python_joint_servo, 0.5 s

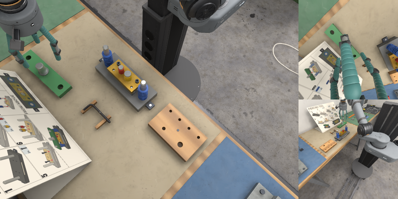R joints 74 45 49 45 -30 97 25, -145 -585 980, -5 -7 -100, -11 99 -6, 93. Torso joints 716. Base. Camera 354 -645 1564, -24 31 -92, 71 70 5
arm.servo_j([1.296, 0.786, 0.854, 0.788, -0.530, 1.697, 0.433])
arm.gripper.move(0.093)
torso.move(0.716)
base.move(0.000, 0.000, 0.000)

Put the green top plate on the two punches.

arm.servo_j([1.538, 0.483, 0.984, 0.610, -0.598, 1.885, 0.446])
